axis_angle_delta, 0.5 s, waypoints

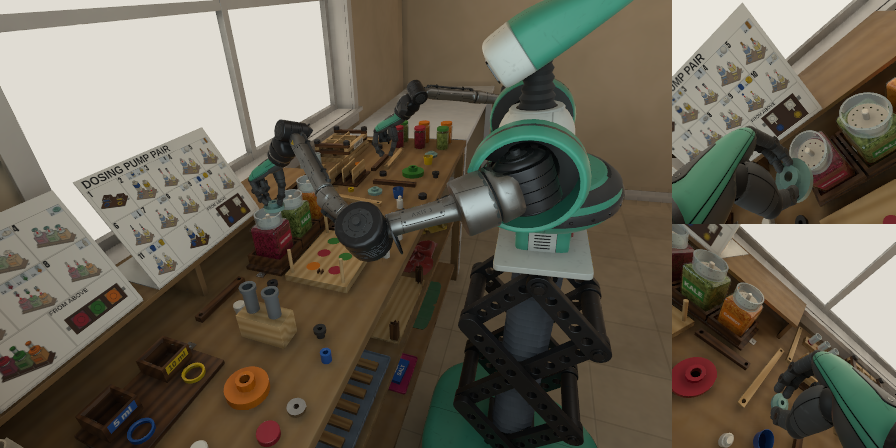R 461 -322 209, 0 -1 -100, 100 0 0, 16, tips 14 31 125, 23 62 125, 7 63 125, -10 40 66, -21 39 60. L 636 122 223, -1 0 -100, -100 0 1, 23, tips 15 -27 124, 24 -66 125, 6 -65 125, -10 -43 56, -22 -42 51. Base. Camera 40 919 670, 40 -78 -48, -91 -41 -10

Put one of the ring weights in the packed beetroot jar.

right position: 0.0 0.0 0.0; rotation: 0.98 0.06 0.21 0.1; gripper: 1.6; thumb: 0.0 0.0 0.0; ring: 0.0 0.0 0.0; little: 0.0 0.0 0.0
left position: 4.9 -2.9 1.0; rotation: -0.08 -0.98 0.19 0.9; gripper: 0.8; thumb: 0.1 -1.1 -0.3; index: -0.1 0.7 -0.2; middle: 0.0 0.5 -0.2; ring: 0.0 0.1 0.0; little: 0.1 0.1 0.1
base: 0.0 0.0 0.0
